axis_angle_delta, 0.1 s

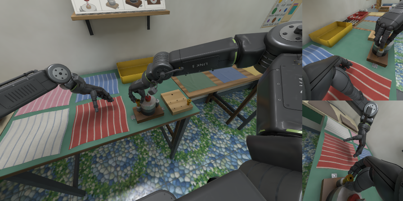R 485 -95 110, 0 0 -100, 64 77 0, 18, tips 13 23 105, 20 54 106, 6 54 105, -8 34 55, -18 33 50. L 536 51 85, -52 -23 -83, -72 63 28, 81, tips 13 10 103, 18 -89 104, 3 -90 105, -11 -90 102, -24 -88 86. Base. Head -20 45. Camera 130 -28 466, 66 -24 -71, -34 -94 0

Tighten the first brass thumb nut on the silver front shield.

right position: 0.0 0.0 0.0; gripper: 0.1; thumb: 0.1 1.4 -0.4; index: -0.1 -0.8 -0.2; middle: -0.1 -0.6 -0.2; ring: 0.0 0.0 -0.2; little: 0.0 0.0 -0.2
left position: 0.0 0.0 0.0
base: 0.0 0.0 0.0
head: 0.1 -0.1
